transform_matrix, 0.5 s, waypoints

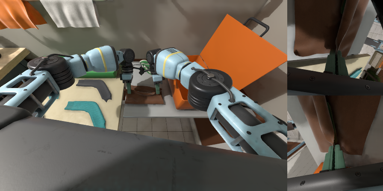R 533 -21 819, -41 -22 -89, 88 16 -44, 3. L 506 155 819, -50 -9 -86, -85 -15 50, 3. Base. Head 9 57. Camera 178 11 1309, 53 9 -84, 16 -99 0
right matrix: -0.241 0.882 -0.406 0.533 0.963 0.164 -0.216 -0.021 -0.124 -0.442 -0.888 0.819; gripper: 0.003
left matrix: 0.175 -0.851 -0.495 0.506 -0.985 -0.148 -0.094 0.155 0.007 0.504 -0.864 0.819; gripper: 0.003
base: 0.000 0.000 0.000
head: 0.162 0.999

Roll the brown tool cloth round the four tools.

right matrix: -0.241 0.885 -0.398 0.533 0.963 0.165 -0.215 -0.021 -0.124 -0.435 -0.892 0.815; gripper: 0.000
left matrix: 0.175 -0.847 -0.502 0.507 -0.985 -0.147 -0.095 0.155 0.007 0.511 -0.860 0.814; gripper: 0.005
head: 0.161 0.999
